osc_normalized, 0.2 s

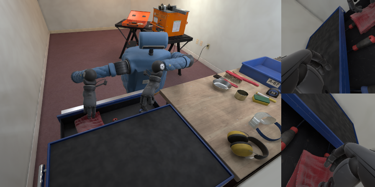R 432 -544 101, -3 -22 -98, 98 -19 1, 35, tips 17 21 123, 26 72 125, 6 72 125, -13 40 66. L 560 -237 164, 25 5 -97, -49 87 -8, 60, tips 17 -8 124, 27 -85 125, 6 -85 124, -13 -40 67. Camera 1043 -532 715, -69 34 -64, 42 91 3

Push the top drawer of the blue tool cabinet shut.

[-0.059, -0.012, 0.038, 0.085, -0.004, 0.069, 0.42, -0.004, 0.027, 0.000, 0.002, -0.035, 0.000, 0.000, -0.033, 0.000, 0.000, 0.000, 0.000, 0.000, 0.000, 0.000, 0.000, 0.000, 0.000, -0.25, 0.000, 0.000, 0.000, 0.000, 0.000, 0.000, 0.000, 0.000, 0.000, 0.000, 0.000, 0.000]
